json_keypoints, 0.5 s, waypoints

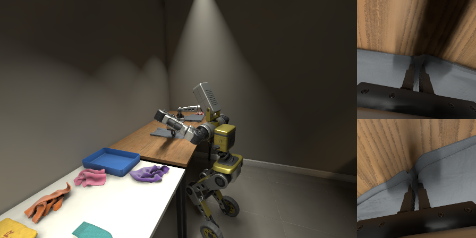R 522 -129 840, -7 20 -98, -91 -41 -2, 9. L 437 50 838, 8 -19 -98, 91 41 0, 11. Base. Camera -509 1044 1430, 63 -72 -29, -76 -65 -3
{"right": {"points": [530.6, -153.2, 956.8, 535.1, -123.0, 839.8, 508.4, -135.1, 839.4]}, "left": {"points": [427.4, 72.6, 955.5, 451.8, 56.2, 838.1, 423.2, 43.2, 838.2]}, "base": [0.0, 0.0, 0.000]}

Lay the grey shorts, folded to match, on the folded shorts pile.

{"right": {"points": [531.2, -152.1, 987.3, 531.7, -124.8, 869.8, 509.5, -135.1, 869.9]}, "left": {"points": [426.8, 72.2, 988.3, 449.8, 55.3, 871.0, 425.5, 44.1, 870.9]}}
